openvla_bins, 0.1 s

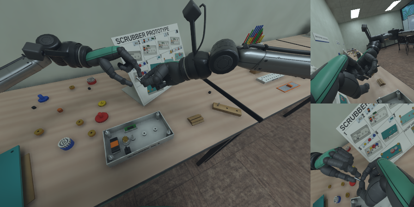R -48 -61 326, -87 48 11, -12 -42 90, 0, tips 18 38 106, 19 54 108, 7 44 64, -10 43 57, -22 41 52. L -66 -78 320, 67 66 34, -74 64 20, 14, tips 15 -27 124, 15 -67 125, 7 -43 74, -10 -40 66, -21 -39 59. Base. Head 0 26. Camera 372, 0 -69 -72

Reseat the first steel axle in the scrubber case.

128 128 128 128 128 128 0 128 128 128 128 128 128 128 128 128 128 128 128 128 128 128 128 128 129 127 127 127 35 128 128 128 128 128 128 128 128 128 128 128 128 128 128 128 128 128 128 128 128
